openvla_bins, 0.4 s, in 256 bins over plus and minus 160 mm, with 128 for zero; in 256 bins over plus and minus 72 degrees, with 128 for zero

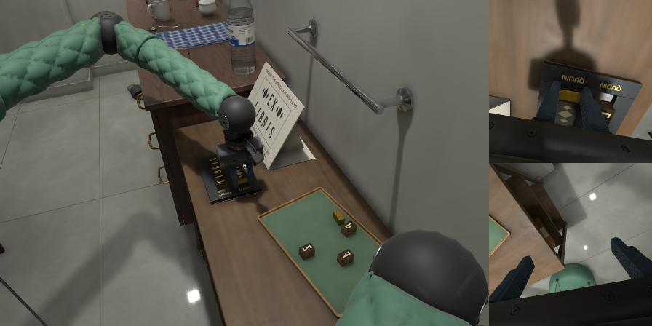R 162 260 444, 6 77 63, 0 64 -77, 110. L -5 48 1014, 6 77 63, -96 22 -18, 29. Camera 711, -7 -77 -64

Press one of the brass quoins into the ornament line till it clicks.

128 128 128 128 128 128 255 128 132 131 128 128 128 34
